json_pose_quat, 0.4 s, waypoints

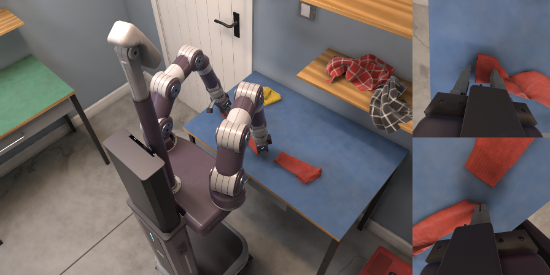R 403 -80 788, 11 -9 -99, -65 -76 0, 2. L 497 242 778, 25 -7 -97, -1 -100 7, 47. Base. Camera -384 -659 2066, 41 51 -76, 70 -71 -9
{"right": {"position": [0.403, -0.080, 0.788], "rotation": [0.026, 0.936, -0.346, 0.066], "gripper": 0.002}, "left": {"position": [0.497, 0.242, 0.778], "rotation": [0.033, 0.991, 0.001, 0.128], "gripper": 0.047}, "base": [0.000, 0.000, 0.000]}

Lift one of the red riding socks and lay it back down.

{"right": {"position": [0.403, -0.079, 0.788], "rotation": [0.027, 0.936, -0.344, 0.064], "gripper": 0.001}, "left": {"position": [0.496, 0.239, 0.777], "gripper": 0.043}, "base": [0.001, 0.000, 0.000]}
